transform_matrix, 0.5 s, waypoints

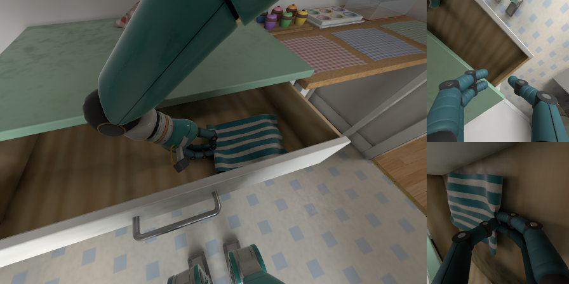R 368 -72 692, 0 -64 -77, 0 77 -64, 0, tips 0 -6 144, 12 6 144, -12 5 146. L 322 351 959, 14 -9 -99, -63 76 -16, 34, tips 0 26 146, 12 -25 146, -12 -25 146. Base. Head -17 57. Camera 175 -21 1030, 52 -16 -84, -29 -96 0
right matrix: -1.000 0.002 0.000 0.368 0.002 0.770 -0.638 -0.072 -0.001 -0.638 -0.770 0.692; gripper: 0.000; thumb: 0.000 -0.006 0.144; index: 0.012 0.006 0.144; middle: -0.012 0.005 0.146
left matrix: -0.763 -0.630 0.142 0.322 -0.644 0.759 -0.094 0.351 -0.048 -0.163 -0.985 0.959; gripper: 0.034; thumb: 0.000 0.026 0.146; index: 0.012 -0.025 0.146; middle: -0.012 -0.025 0.146
base: 0.000 0.000 0.000
head: -0.299 0.998

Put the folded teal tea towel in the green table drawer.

right matrix: -1.000 0.003 0.003 0.368 0.000 0.769 -0.639 -0.068 -0.004 -0.639 -0.769 0.691; gripper: 0.002; thumb: 0.000 -0.013 0.145; index: 0.012 0.012 0.147; middle: -0.012 0.011 0.147
left index: 0.012 -0.026 0.146
